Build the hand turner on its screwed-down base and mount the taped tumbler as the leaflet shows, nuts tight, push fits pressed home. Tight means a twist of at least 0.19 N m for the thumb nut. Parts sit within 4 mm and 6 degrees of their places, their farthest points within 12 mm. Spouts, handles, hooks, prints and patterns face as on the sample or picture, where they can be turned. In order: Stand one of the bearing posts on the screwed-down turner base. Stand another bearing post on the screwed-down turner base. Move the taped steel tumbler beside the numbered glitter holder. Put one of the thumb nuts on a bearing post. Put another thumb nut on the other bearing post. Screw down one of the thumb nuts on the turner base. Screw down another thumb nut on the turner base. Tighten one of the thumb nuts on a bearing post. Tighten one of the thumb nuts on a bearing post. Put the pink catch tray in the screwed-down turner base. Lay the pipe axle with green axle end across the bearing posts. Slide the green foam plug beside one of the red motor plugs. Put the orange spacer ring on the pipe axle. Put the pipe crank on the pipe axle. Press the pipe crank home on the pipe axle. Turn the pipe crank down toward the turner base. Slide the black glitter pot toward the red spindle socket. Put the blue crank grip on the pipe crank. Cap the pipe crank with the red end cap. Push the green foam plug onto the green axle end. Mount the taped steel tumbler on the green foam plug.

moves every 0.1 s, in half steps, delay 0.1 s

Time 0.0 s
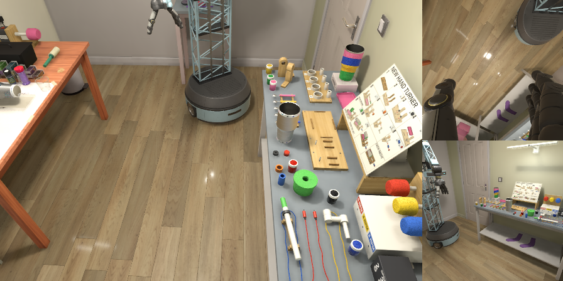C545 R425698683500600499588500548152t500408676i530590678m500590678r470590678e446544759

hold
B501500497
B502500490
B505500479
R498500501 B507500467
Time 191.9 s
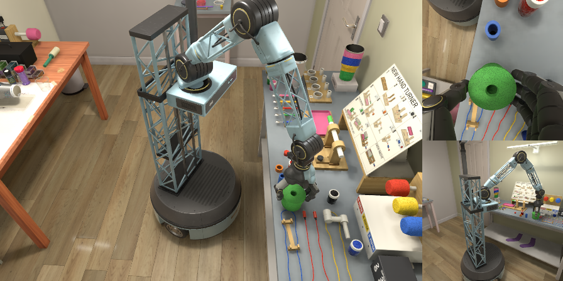C545 R574764436500600500598500518088t500441676i530548678m500552678r470548678e529604492

hold
Rt500502500
Rt500503500
Rt500502500m500497500
Rt500501500m500499500
R500500500500502500500t500499500m500501500
Ri500501500r500501500
Rt500498500i500502500m500501500r500502500
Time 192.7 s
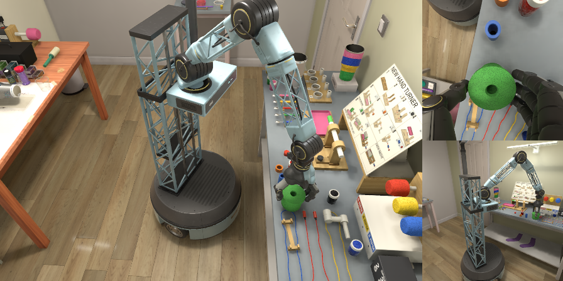C545 R574764436500600500599500517089t500440676i530548678m500553678r470548678e529604492

Rt500498500m500501500
Rt500496500i500504500m500503500r500504500
Rt500494500i500509500m500508500r500509500
Rt500491500i500515500m500510500r500514500
Rt500489500i500516500m500512500r500515500
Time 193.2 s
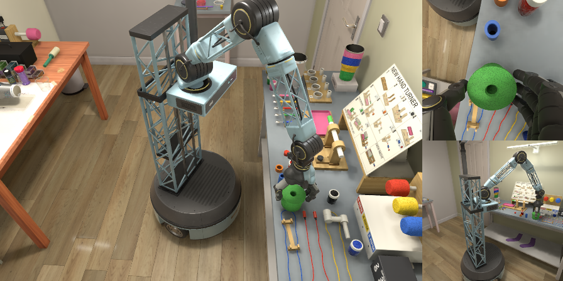C545 R574764436500600500599500517099t500436676i530554678m500558678r470555678e529604492

Rt500488500i500514500m500511500r500513500
Rt500493500
Rt500498500
R500494500t500501500
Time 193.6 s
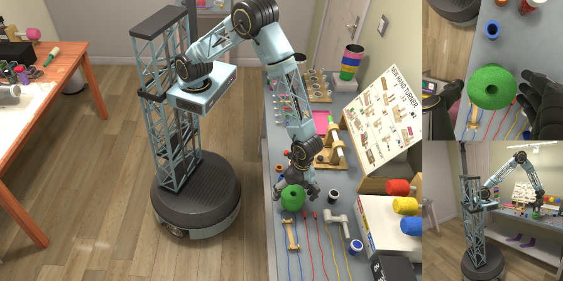C545 R574764436500600500599500517122t500425676i530570679m500570678r470569678e529604492

R500476500t500502500
R500458500500498500500
R498448501e489472527
R500454500e492474525
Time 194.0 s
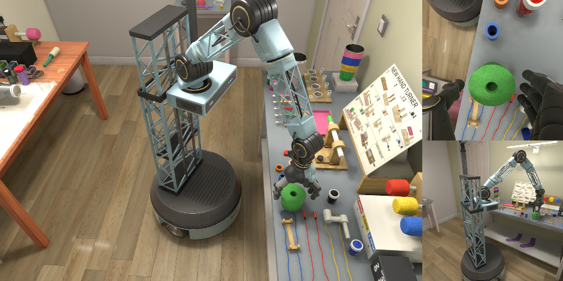C545 R574758436500600500598500518120t500427676i530571678m500570678r470570678e527601495

R500474500e496486514
Re498496504
R500502500
hold
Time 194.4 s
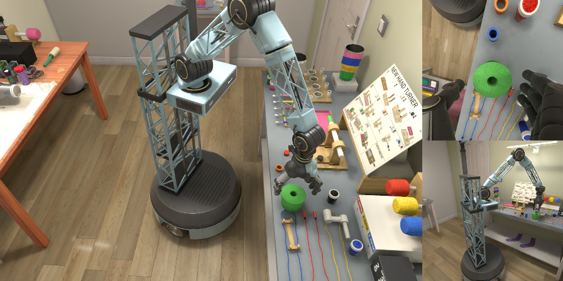C545 R574754436500600500598500518120t500427676i530571678m500570678r470570678e526599497

hold
hold
Ri500501500r500502500
Rt500496500i500511499m500504500r500511499
Rt500490502i500530493m500511501r500531493
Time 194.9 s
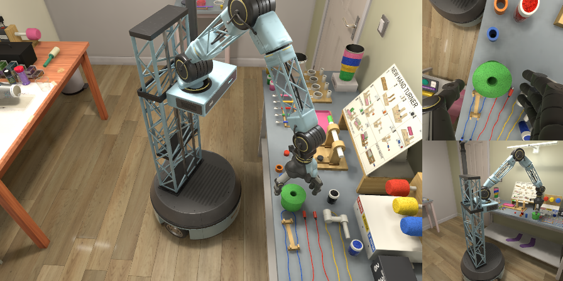C545 R574754437500600500598500518121t500427676i530573678m500571678r470573678e526599497

Rt500486501i500542486m500517500r500542486
Rt500487500i500540482m500516499r500540482
Ri500527484r500527484
Rt500493499
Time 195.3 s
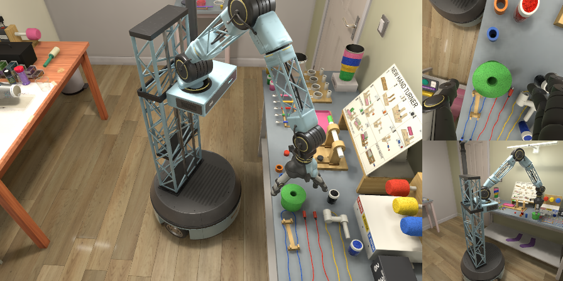C545 R574754437500600500598500518152t500412677i530619662m500590678r470619662e526599497

Rt500495499i500505495r500506495
hold
R496498511504506499500t500502500m500496501
R488494546516526494500t500506500m500493501
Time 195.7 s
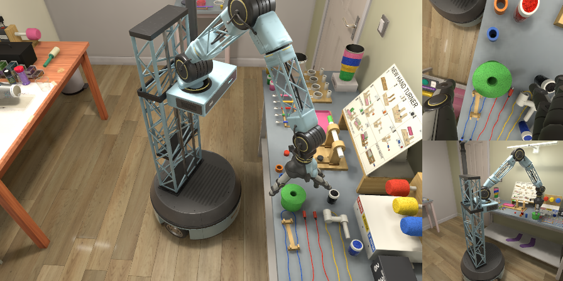C545 R574754437500600501599500517152t500408676i530624657m500590678r470625657e526599497

R479492582531544490500t500509500m500490501
R471498607541556487500t500510499m500489499
R469510614547560485500t500510499m500490499
R470528618550562485500t500509499m500490499
